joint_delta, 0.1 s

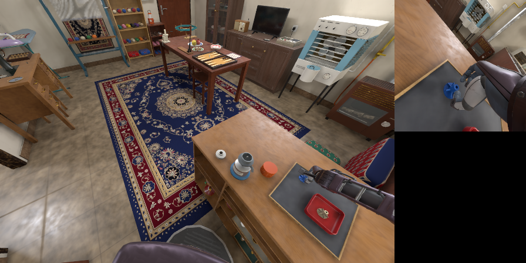R joints 73 54 -120 71 31 -29 95, 550 -402 36, 5 -3 -100, 91 -41 6, 14, tips 14 21 90, 14 58 92, 5 37 62, -8 34 56, -17 33 50. Torso joints 733. Base. Camera 126 22 672, 63 22 -75, 33 -95 0

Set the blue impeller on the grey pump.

R470481513464485516514501t500500501i500500499m500500500r500500500l500500499 B500500500
